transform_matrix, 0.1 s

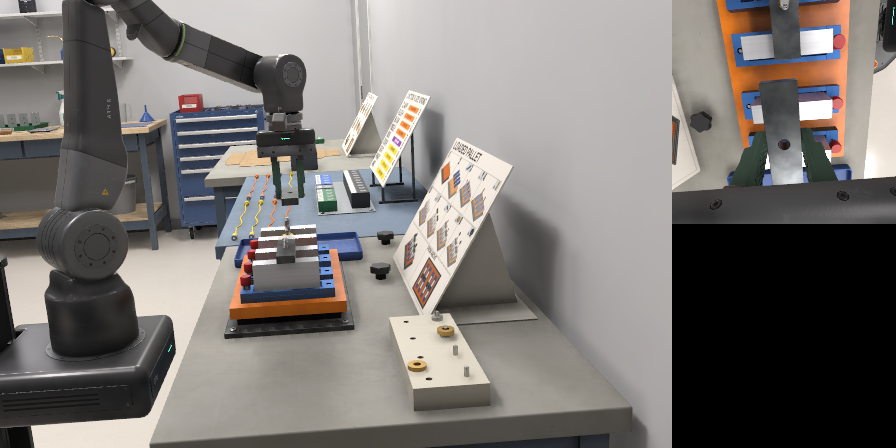R 407 196 200, 0 0 -100, -100 -1 0, 32. Base. Camera 449 -1183 454, 3 97 -23, 100 -4 -6
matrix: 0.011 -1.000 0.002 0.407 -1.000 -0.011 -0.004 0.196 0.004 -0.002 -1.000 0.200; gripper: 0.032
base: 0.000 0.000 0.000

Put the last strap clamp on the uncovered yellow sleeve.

matrix: 0.002 -1.000 0.001 0.397 -1.000 -0.002 -0.005 0.230 0.005 -0.001 -1.000 0.182; gripper: 0.020
